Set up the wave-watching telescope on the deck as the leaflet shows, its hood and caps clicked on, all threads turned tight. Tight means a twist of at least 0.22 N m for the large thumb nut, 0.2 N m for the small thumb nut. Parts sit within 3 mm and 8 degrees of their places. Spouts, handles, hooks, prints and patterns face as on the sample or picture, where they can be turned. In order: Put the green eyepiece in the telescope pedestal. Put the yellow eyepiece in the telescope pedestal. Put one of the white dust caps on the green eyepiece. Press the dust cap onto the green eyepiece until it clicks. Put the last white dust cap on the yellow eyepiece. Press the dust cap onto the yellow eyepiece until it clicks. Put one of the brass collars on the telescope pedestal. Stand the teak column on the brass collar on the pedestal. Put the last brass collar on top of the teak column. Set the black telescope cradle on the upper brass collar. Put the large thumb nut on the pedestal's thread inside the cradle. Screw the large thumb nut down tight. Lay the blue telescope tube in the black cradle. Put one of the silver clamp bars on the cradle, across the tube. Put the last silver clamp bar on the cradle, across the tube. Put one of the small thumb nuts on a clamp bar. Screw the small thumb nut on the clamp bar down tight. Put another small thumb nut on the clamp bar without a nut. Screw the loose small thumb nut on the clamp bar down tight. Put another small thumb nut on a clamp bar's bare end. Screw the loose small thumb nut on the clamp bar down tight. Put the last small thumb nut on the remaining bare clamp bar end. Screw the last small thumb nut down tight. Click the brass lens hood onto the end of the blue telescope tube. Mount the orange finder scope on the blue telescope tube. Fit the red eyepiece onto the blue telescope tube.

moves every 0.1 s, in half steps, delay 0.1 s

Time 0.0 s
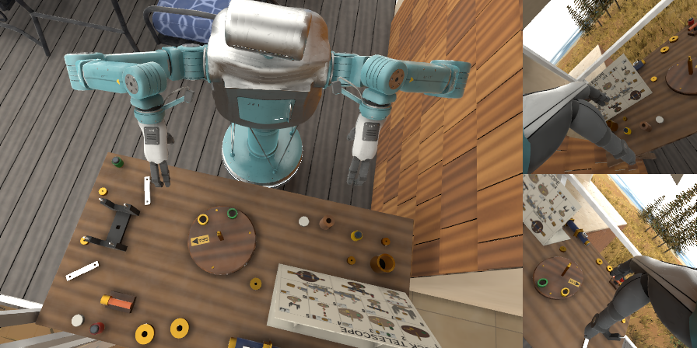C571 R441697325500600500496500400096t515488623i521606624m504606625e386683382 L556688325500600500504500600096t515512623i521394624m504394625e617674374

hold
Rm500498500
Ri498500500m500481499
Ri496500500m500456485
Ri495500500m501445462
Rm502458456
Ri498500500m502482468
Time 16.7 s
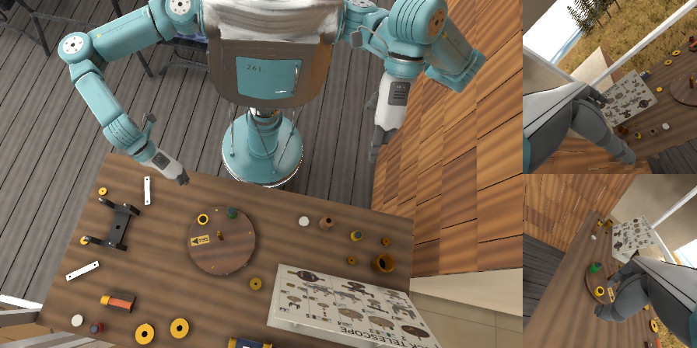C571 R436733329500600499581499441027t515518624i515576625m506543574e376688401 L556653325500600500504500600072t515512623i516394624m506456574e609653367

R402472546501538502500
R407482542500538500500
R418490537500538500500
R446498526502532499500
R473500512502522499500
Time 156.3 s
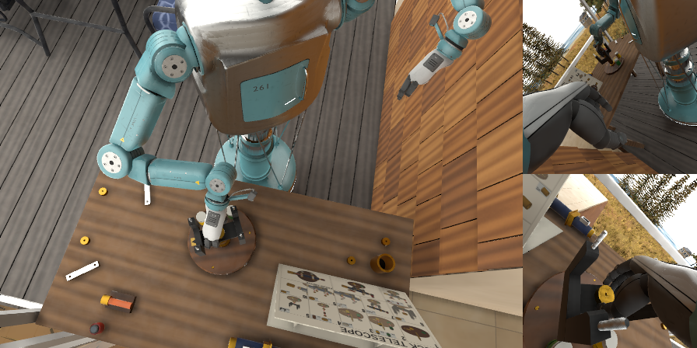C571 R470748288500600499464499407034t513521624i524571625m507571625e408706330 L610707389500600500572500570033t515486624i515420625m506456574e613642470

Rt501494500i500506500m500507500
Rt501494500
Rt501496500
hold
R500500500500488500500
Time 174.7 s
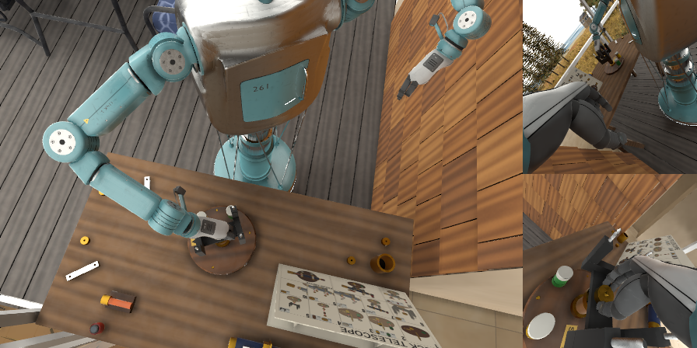C571 R470748288500600500599500483029t514525624i524568625m506568625e389678329 L609707389500600500572500570033t515486624i515420625m506456574e613642470

R500500500500534500500t505532488i497482495m499484494
R500500500500534500500t505533488
R500500500500534500500t506535486i497481494m499483493
R499500498500534500500t506538484i497479493m500481492
R499500498500534500500t507540482i497478492m500480491
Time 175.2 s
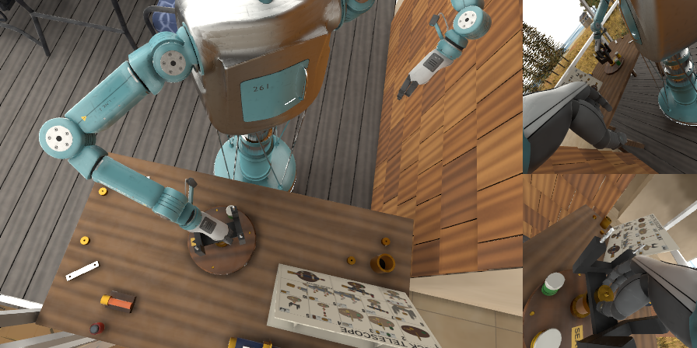C571 R470748288500600500588500452029t514524624i524568625m506568625e388677331 L610707389500600500572500570033t515486624i515420625m506456574e613642470

R500500500500534500500
R500500500500534500500
R500500500500534500500
R500500500500536500500
R499500498500536500500
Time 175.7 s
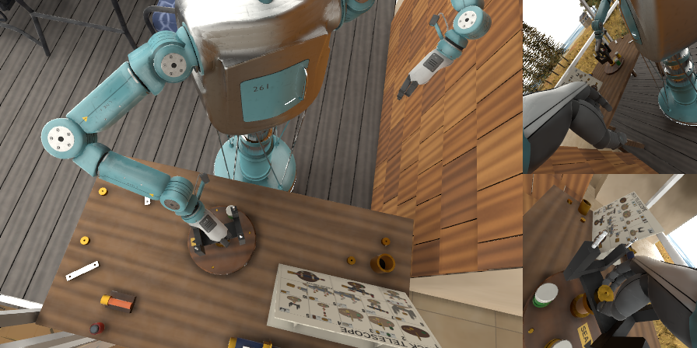C571 R470748288500600500570500429028t513525624i526567625m507568625e388679332 L610707389500600500572500570033t515486624i515420625m506456574e613642470

R499498498500536500500
R499498498500534500500
R499500498500534500500t511540483
R499498498500532500500
R499498498498526501500t514540482
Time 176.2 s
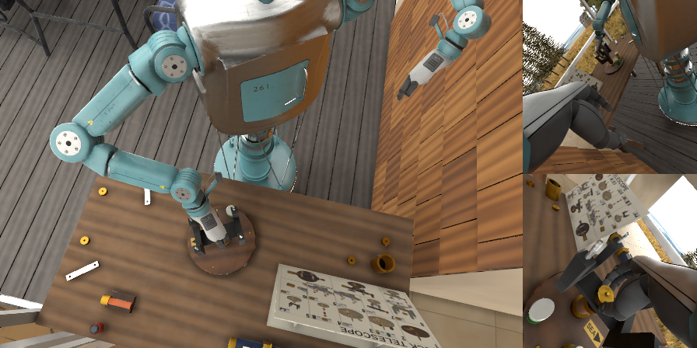C571 R470748288500600500549500413028t510525624i526567625m507568625e390685332 L610707389500600500572500570033t515486624i515420625m506456574e613642470

R499500498498518501500
R499498498500514500500
R499498498500512500500
R499500498500512500500t515541482
R499498498500512500500
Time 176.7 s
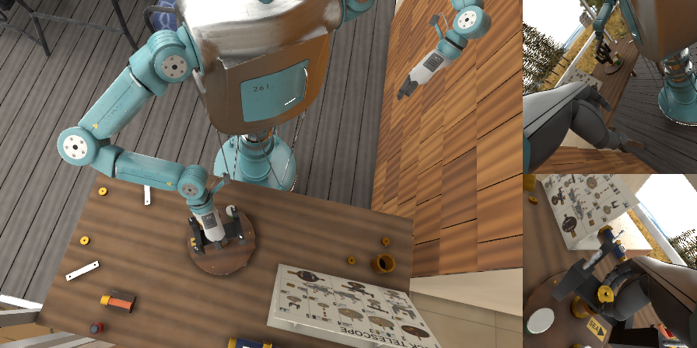C571 R470748288500600500531500405028t510525624i526567625m508568625e392688331 L610707389500600500572500570033t515486624i515420625m506456574e613642470

R499498498501514502500t516541481
R499500498501514502500
R500500500500496500500
R500500500499492498500t517541481
hold
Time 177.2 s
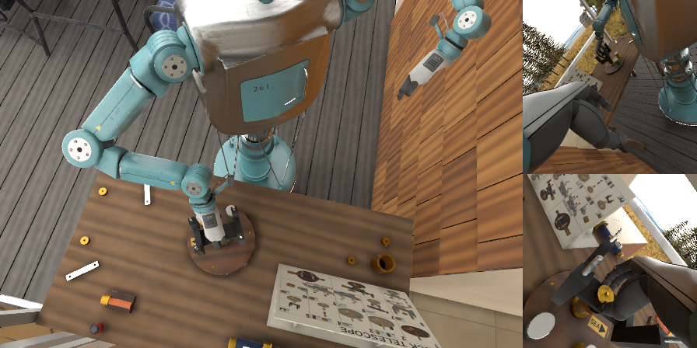C571 R470748288499600500526500403028t511524624i526567625m508568625e393690331 L610707389500600500572500570033t515486624i515420625m506456574e613642470

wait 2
Rt512529490i496486495m498486494
R500502500t503507499i499497499m499497499
Rt500499500i500501500m500501500
R500500500t500499500m501501500
Rt501499500i500502500m501502500
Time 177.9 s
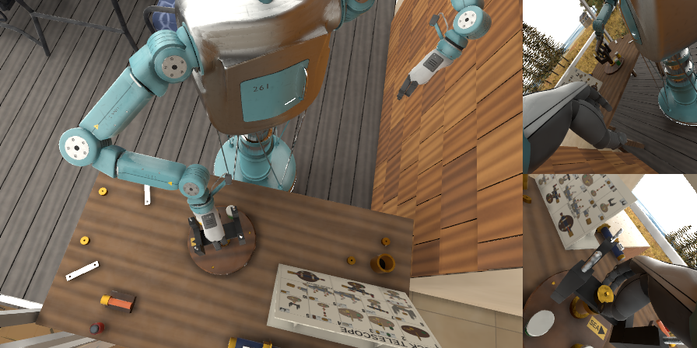C571 R470748288500600500528500404031t511523624i526568625m507569625e392689332 L610707389500600500572500570033t515486624i515420625m506456574e613642470

R500496500t501498500i500502500m500502500
R501486502t502493500i500507500m500507500
R500476500t503490500i499510500m499510500
R500474500t503493500i498507500m499507500
R500478500t502498500m499503500
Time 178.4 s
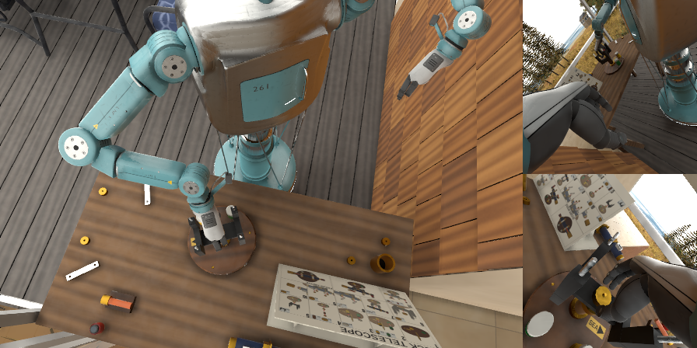C571 R470745288500600500527500404045t513516624i526575625m507576625e392688331 L610707389500600500572500570033t515486624i515420625m506456574e613643470

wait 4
Rt501501500
hold
hold
Rt500499501i500502501
Rt500494502i499508502m500504501
Rt500484501i498517501m499513501
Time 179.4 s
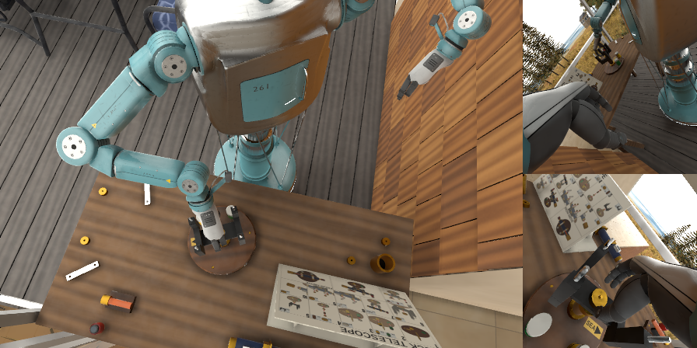C571 R470742288500600500527500404050t515515624i524579625m506579625e392687331 L610707389500600500572500570033t515486624i515420625m506456574e613642470

Rt500478499i498521499m498521500
Rt500480497i498518497m498522499
hold
hold
hold
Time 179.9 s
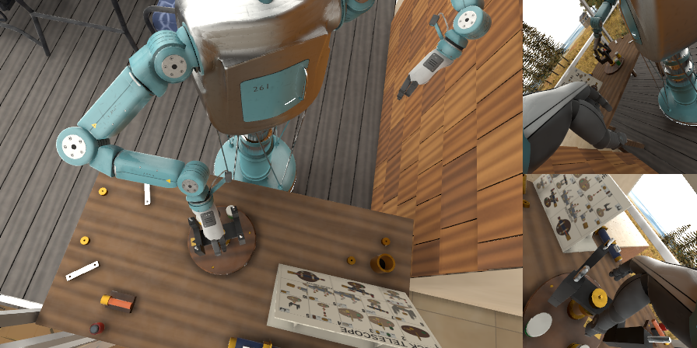C571 R470742288500600500527500404096t515489623i521602625m504605626e392687331 L610707389500600500572500570033t515486624i515420625m506456574e613642470

Rt500499500
hold
hold
hold
R501494488505508502500t500510502i500497500m500495500 L492494521500506500500
R503488472510518502500t500512502i500491500m500489500 L480488544500514500500
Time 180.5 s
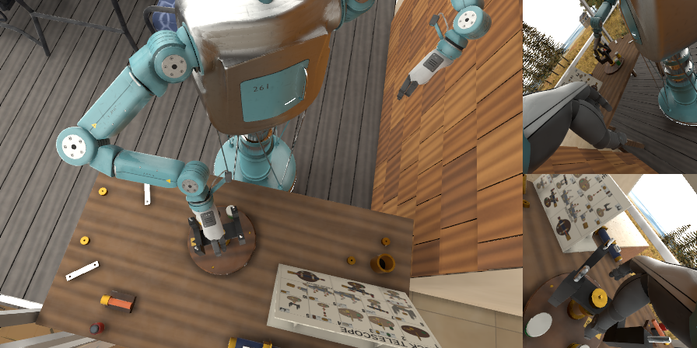C571 R470742288500600500527500404096t515488623i521602626m504606625e392687331 L609707389500600500572500569033t515486624i515420625m506456574e613642470

R505476443514526502500t500511501m500488500 L470492570500518500500
R503466420516530502500t500511500i500495499m500488500 L466502581500518500500
R498458407516530502500i500494499m500495500 L472508570501516502500
R485456404518530501500t500503500i500497500m500495500 L479510547501516502500
R464462406518532501500t500502500i500497500m500496500 L490508522
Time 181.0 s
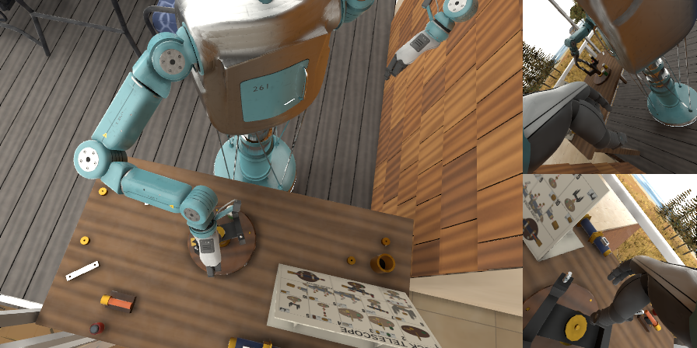C571 R470735271500599514503514401070t515505625i521589626m504591625e402691322 L602706406500600500581500558033t515486624i515420625m506456574e602638480

R443474418517532499500t500504500i500499500m500498500
R420496444517532499500t501518499i500490500m500495499
R404520466516532497500t500499500i500501500m500499500
R399544490516532497500t500514498i500490499m500494499e462486522
R406554505515532495500t499492500i500503500m500501501
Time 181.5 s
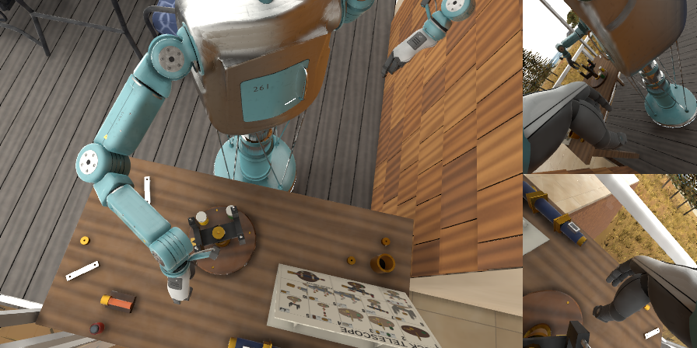C571 R452733256508595529476530408058t516513625i521585626m504586625e406688318 L601707408500600500583500556033t515486624i515420625m506456574e600638481

R421554514515530495500
R439548514513528494500m500503500
R461534511511524495500
R476520506509520496500
R490508502505512498500
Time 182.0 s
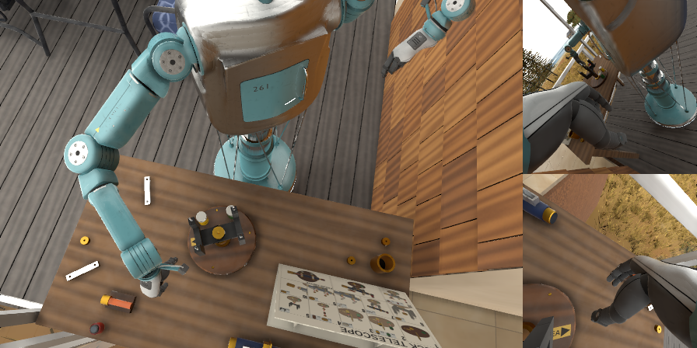C571 R436744259521591537456542421064t515508625i521586626m504587625e398687323 L601707408500600500583500556033t515486624i515420625m506456574e600638481

hold
hold
R500500500
B507501505
B519502515
B533503525
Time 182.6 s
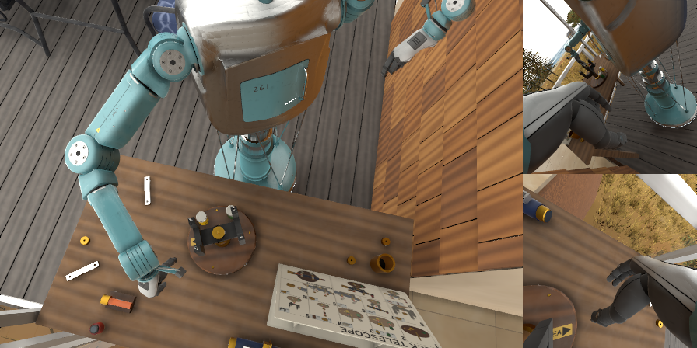C571 R436745258523590538454544423064t515507625i521586626m504587625e399687322 L602707408500600500583500556033t515486624i515420625m506456574e600638481

B545505534
B554507540
B559508545
B561508547
B560508546
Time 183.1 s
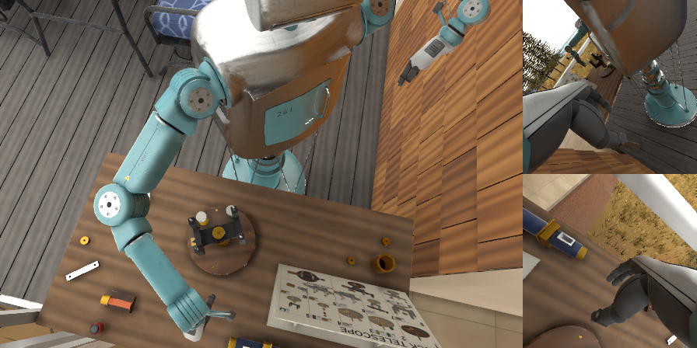C571 R470745230517590540465544417064t515507625i521586626m504587625e425687289 L614707400500600500575500567033t515486624i515420625m506456574e603638473

B556507543
B549506538
B540505530
B527503521
B513501511
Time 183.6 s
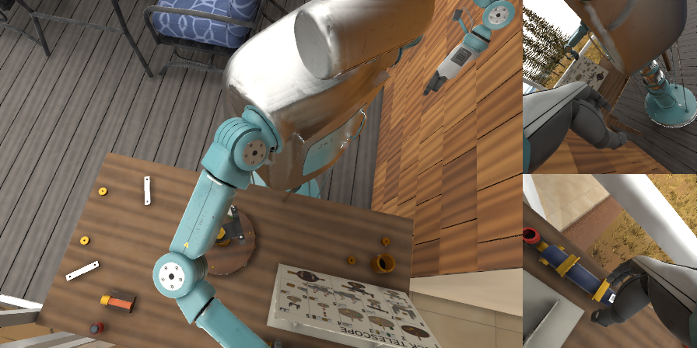C571 R514745204511590543478544413064t515507625i521586626m504587625e460687255 L631707393500600500564500577033t515486624i515420625m506456574e608638464

hold
hold
hold
hold
hold
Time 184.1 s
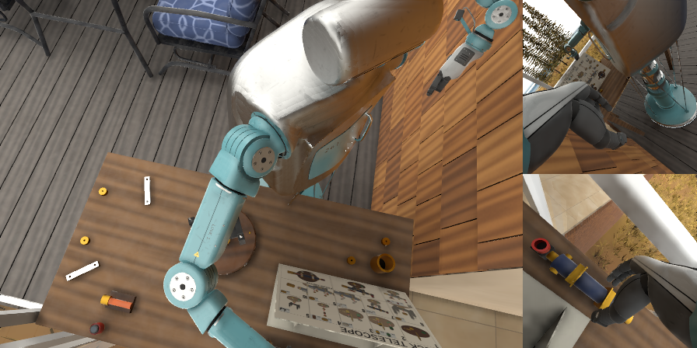C571 R518745202510590543479544413064t515507625i521586626m504587625e464687252 L632707394500600500562500578033t515486624i515420625m506456574e608638463

hold
hold
Re498490496
Re494474492
Re494464487
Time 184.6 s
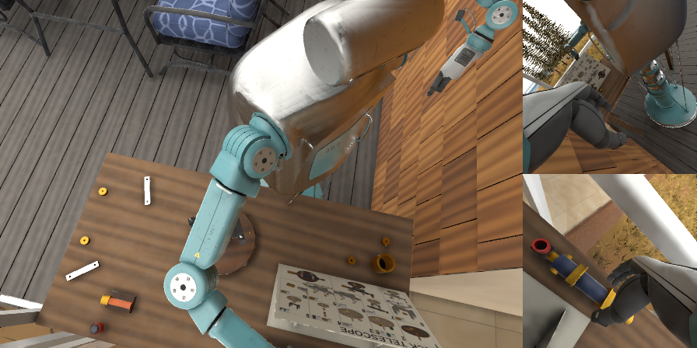C571 R519745202510590543479544413064t515507625i521586626m504587625e464686251 L632707393500600500562500578033t515486624i515420625m506456574e609638463

Re495464489
Re498466490
Re498466490
Re499470492
Re500470491
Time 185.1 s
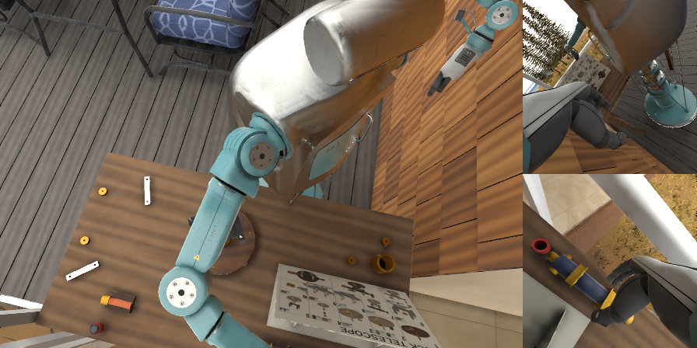C571 R519745202510590543479544413064t515507625i521586626m504587625e463678249 L632707393500600500562500578033t515486624i515420625m506456574e609638463

Re501472493
Re503472492
Re502474495
Re506472493
Re506472493
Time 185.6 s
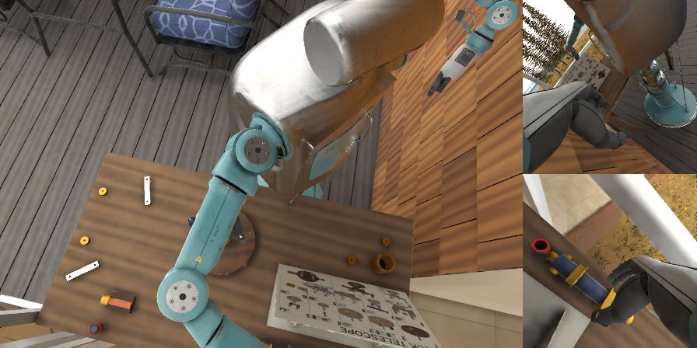C571 R519745201510590543479544413064t515507625i521586626m504587625e463670247 L632707393500600500562500578033t515486624i515420625m506456574e609638463

Re507472492
hold
hold
hold
R504516498
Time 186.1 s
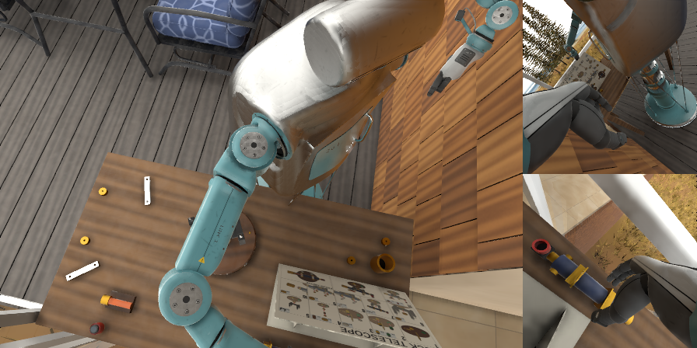C571 R519745202510590543479544413064t515507625i521586626m504587625e464665245 L632707393500600500562500578033t515486624i515420625m506456574e608638463

R507536497500498500500
R509554496e525514493
R509562496500498500500e531518491
R507554497
R504540500
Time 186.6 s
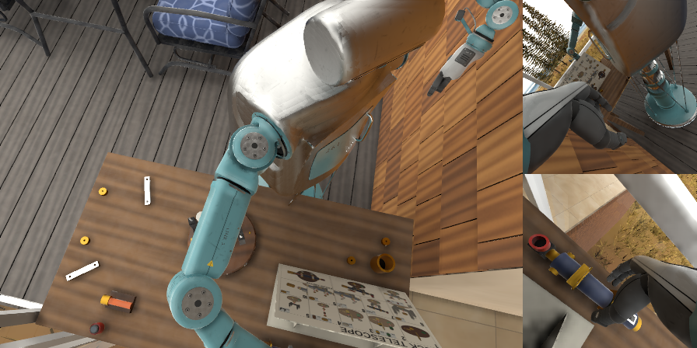C571 R521755201510590543480544412064t515507625i521586626m504587625e469668244 L632707393500600500562500578033t515486624i515420625m506456574e609638463

R502518499
R500506500
hold
hold
R500500500500498500500
hold
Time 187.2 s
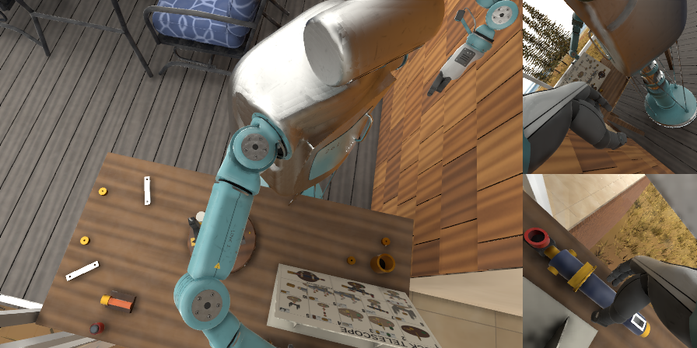C571 R521760201509590543481544412064t515507625i521586626m504587625e472671244 L632707393500600500562500578033t515486624i515420625m506456574e608638463

hold
R499514492
R498528486
R498540486
R499542487
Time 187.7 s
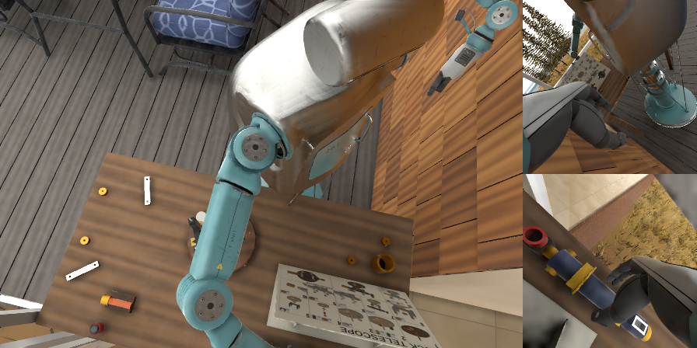C571 R521762199509590543481544412064t515507625i521586626m504587625e473672243 L632707393500600500562500578033t515486624i515420625m506456574e608638463

R500544500
R502542510t500502500m500497501
R502536514t500507500i500494500m500492501
R504530514t500511500i500490500m500488500
R503518507t500511500i500490500m500488500
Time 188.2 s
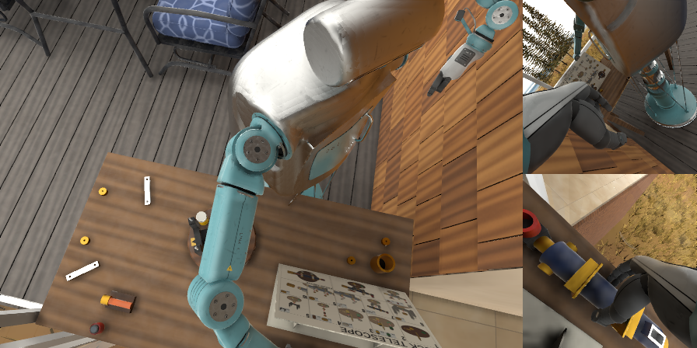C571 R521773200509590543481544412060t515509625i521585626m504584626e478678243 L632707393500600500562500578033t515486624i515420625m506456574e608638463

Rt500510500i500489500m500494500
Rt500500499i500499499m500499499
Rt501509498i500494498m500496498
Rt502519495i500488497m500493497
Rt502523495i500485497m500491498
Rm500491498
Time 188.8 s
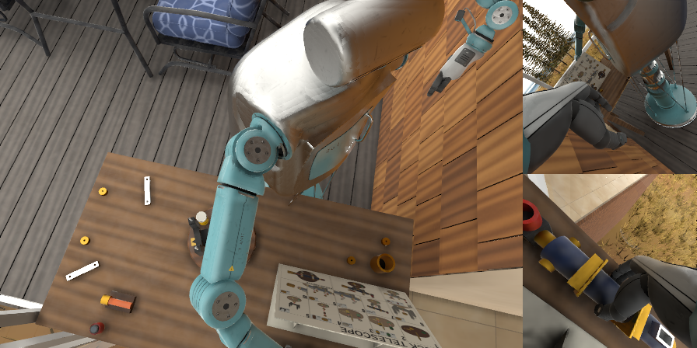C571 R521776201509590543481544412043t515518624i521576625m504576625e478679244 L632707393500600500562500578033t515486624i515420625m506456574e608638463

Rt502524494i499482496m500488497
hold
R499494498
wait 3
R500468500 L504498505500490500500
R500438500 L509496509500480500500
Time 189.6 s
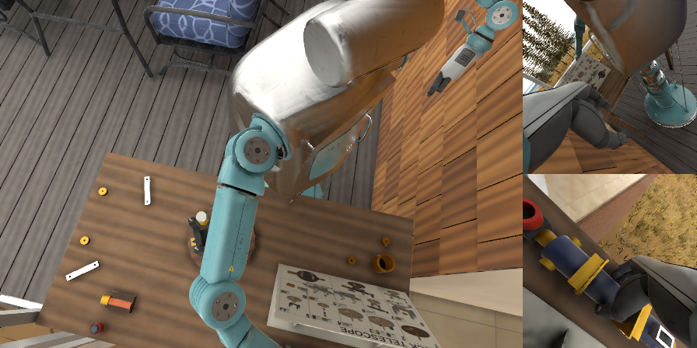C571 R521776201509590543481544412041t515519624i521575625m504575625e478679244 L632707393500600500562500578033t515486624i515420625m506456574e608638463

R501404497e462448499 L516492517500470500500
R500382500e459442501 L527492525500464500500
R500372500e457448506 L537494534500460500500
R500374500e462454508 L541496538500460500500
R500376500e470458507 L543502538500462500500
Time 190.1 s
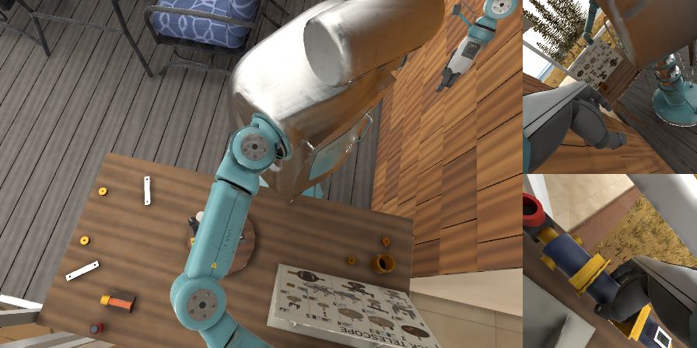C571 R521753200509590543481544412041t516519624i521575625m504575625e469668244 L637705398500600500539500592033t515486624i515420625m506456574e601636465

R500378500e476462506 L540508535500462500500
R502378499e478466510 L529510526500464500500
R502378499t500524494e485468507 L519508518499468498500
R500380500e493468503 L512506512499474498500
R501386502500498500500e496472502 L508504507500478500500
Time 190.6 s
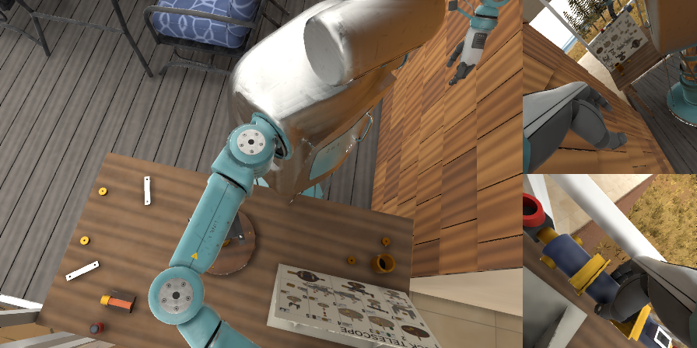C571 R521722200510590543481544412041t515519624i521575625m504575625e463659246 L646707405500600500508500600033t515486624i515420625m506456574e596634465

R504404505500496500500e502474499 L504502505500486500500
R512430512500490500500
R533446534500478500500
R557454558500470500500
R574462576500466500500
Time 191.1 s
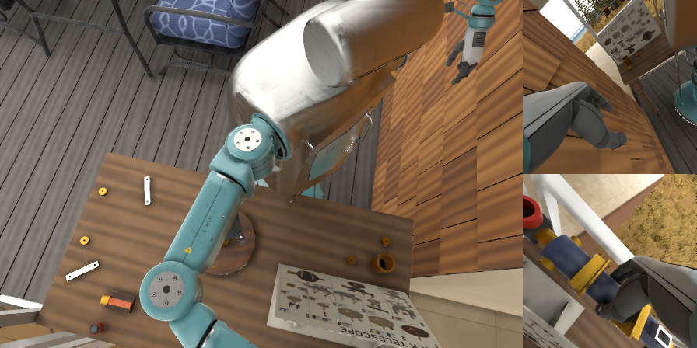C571 R524701203506590543488544411041t514520624i521575625m504576625e463653246 L647707406500600500497500600033t515486624i515420625m506456574e593634465

R579472583500466500500
R581480587500466500500
R581488587501466502500e548486485
R582494586500466500500e554484484 L500500500
R583498588502466499500e561486486
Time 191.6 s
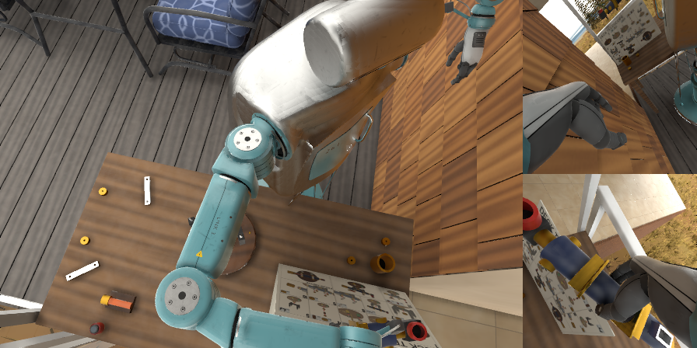C571 R543696225492590543515543411041t514520624i521575625m504576625e471651243 L647707406500600500497500600033t515486624i515420625m506456574e593633465

R581502588502466499500e566492486
R581506587500466500500e571494488
R581510587500466500500e579494491
R581514587500466500500t503524494e583498495
R580518585500468500500e588500500
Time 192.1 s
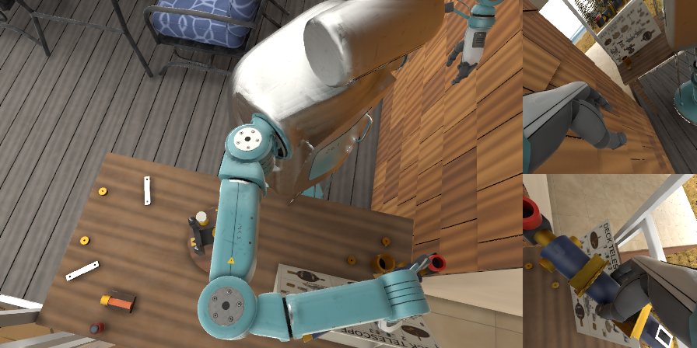C571 R563698247480590538542543420041t514520624i521575625m504576625e489648240 L647707406500600500497500600033t515486624i515420625m506456574e593633465

R579520583502468499500e590502506
R575524580502466499500e588504511
R569526574499464498500
R548518553499470498500
R527510530500478500500
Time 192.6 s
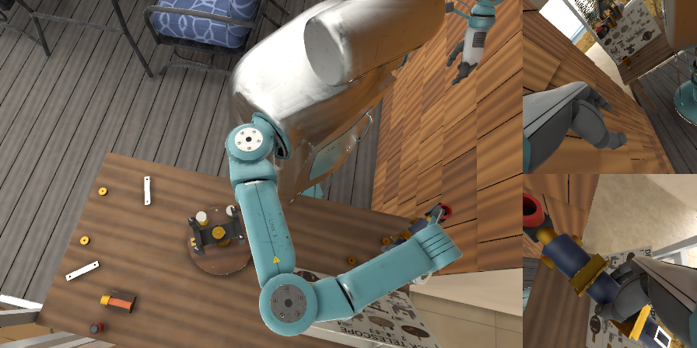C571 R582704268469590531564544437041t515519624i521575625m504576625e513650242 L647707406500600500497500600033t515486624i515420625m506456574e594633465

R509500509500488500500
hold
R499496498
hold
hold
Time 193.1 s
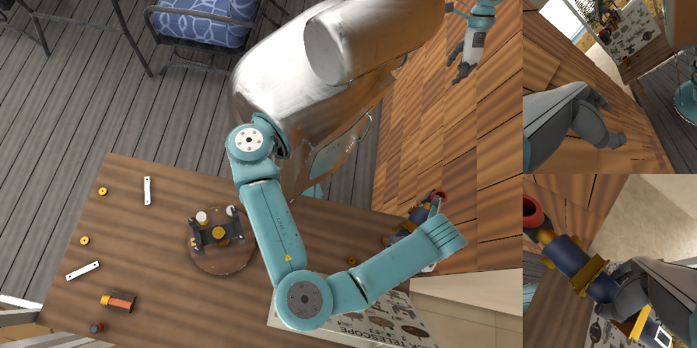C571 R585706272466590527570544444041t515519624i521575625m504575625e517651243 L647707406500600500497500600033t515486624i515420625m506456574e594633465

R500494500
hold
R499494503 L499500503
hold
hold
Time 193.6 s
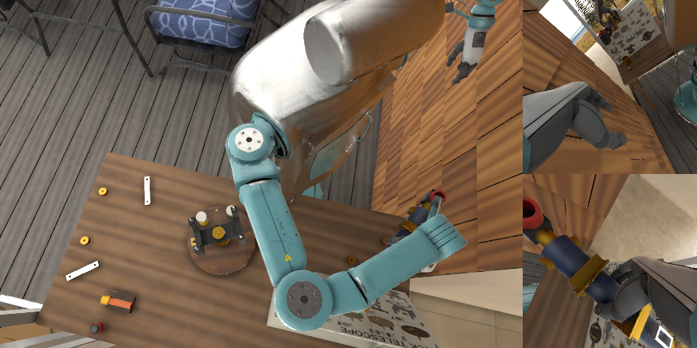C571 R585706272466590528570544444041t515519624i521575625m504575625e517651243 L647707406500600500497500600033t515486624i515420625m506456574e594633465

L498500501
R502496499
hold
B498498498
B492494491
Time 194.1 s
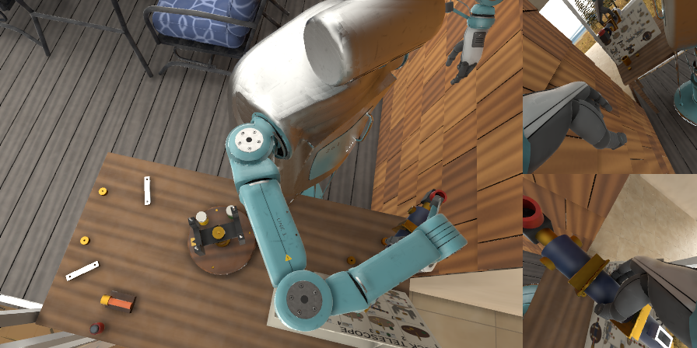C571 R585707272466590527570544444041t515519624i521575625m504575625e517651243 L647707406500600500497500600033t515486624i515420625m506456574e593633465

B485488482
B477481472
R494494501 B469474463
B462469455
R496494502499500498500 B457466449
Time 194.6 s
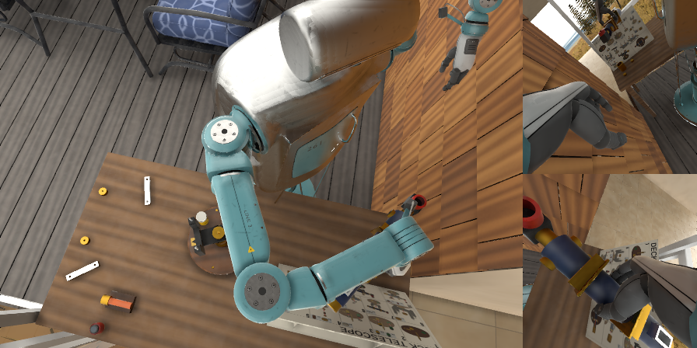C571 R570707270467590530566544439041t515519624i521575625m504575625e495651247 L640708401500600500504500600033t515486624i515420625m506456574e589633462

B453463444
B450460440
B447459437
B446459436
B447459437
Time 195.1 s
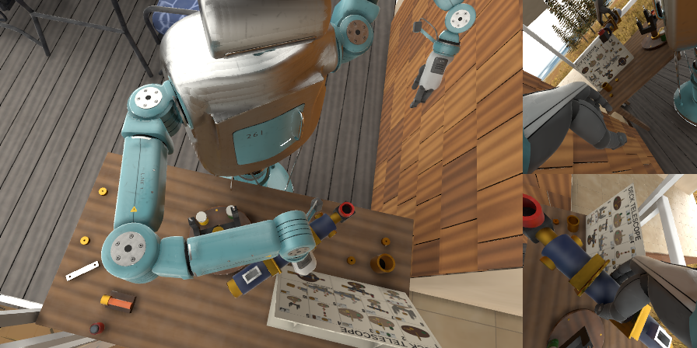C571 R513707272476590536551544426041t515519624i521575625m504575625e439651265 L611707383500600500527500596033t515486624i515420625m506456574e577633455

B450460440
B453463444
Rt501524494i500483497m500488497 B457466449
L503500501500500500500 B462470455
B469475463
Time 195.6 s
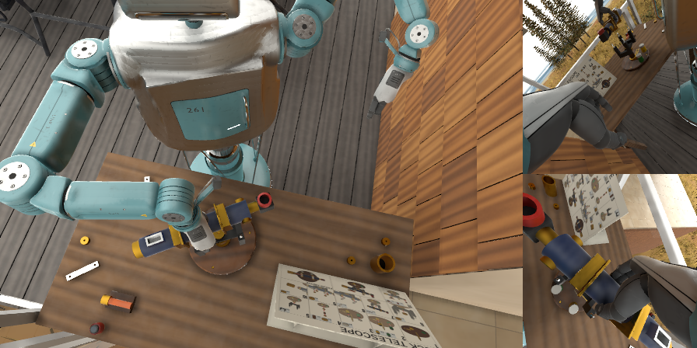C571 R460707287485590541533543416041t515519624i521575625m504575625e386651296 L580707374500600500547500588033t515486624i515420625m506456574e563633451

B477481471
B485487480
B492493490
hold
hold
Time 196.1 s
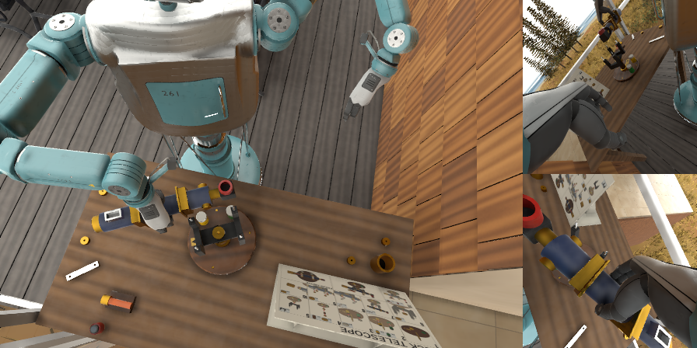C571 R439707298489590542525543413041t515519624i521575626m504576626e366651313 L566707372500600500556500583033t515486624i515420625m506456574e557633450

hold
hold
hold
hold
hold
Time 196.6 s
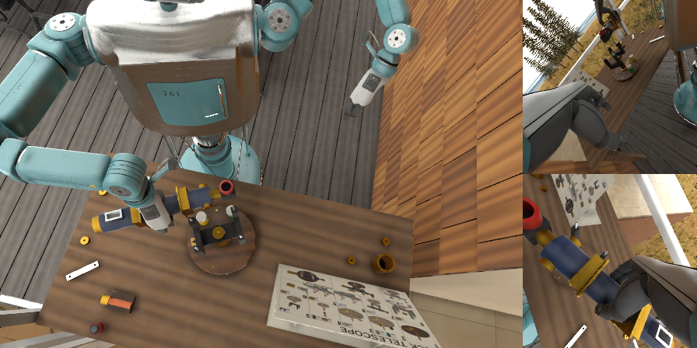C571 R439707297488590542525543413041t515520624i522575626m504576626e366651313 L567707372500600500555500583033t515486624i515420625m506456574e557633451

R504494498
R519494494
R541492488
R569496482
R586498477
